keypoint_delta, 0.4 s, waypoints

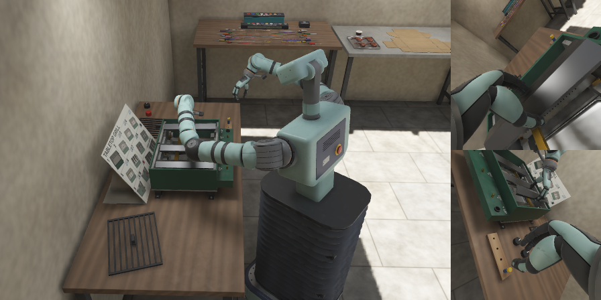R 92 965 1787, 0 100 0, -87 0 -49, 27, tips 12 20 104, 17 59 105, 3 59 105. L -163 1008 1572, -1 100 0, -2 0 -100, 51, tips 13 -7 105, 18 -70 105, 4 -71 105. Base. Camera 1176, 1 59 81, 100 -1 0

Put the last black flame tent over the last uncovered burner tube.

R500500499504499503496500499t500500500i500500500m500499500 L503529500495500515494500486t501486499i500508499m500505499 B500500500
